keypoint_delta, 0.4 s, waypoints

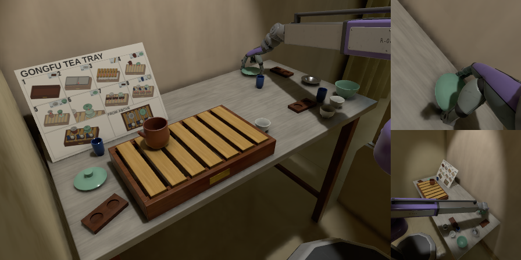R 265 557 1289, 0 100 0, -75 0 66, 91, tips 14 -4 122, 24 102 120, 6 103 123, -8 29 72, -16 31 63. Base. Camera 575, -2 58 82, 100 3 0

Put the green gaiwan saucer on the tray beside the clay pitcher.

R500492500489501510511501490t500516501i500492502m500490501r500498494l501500496 B500500500
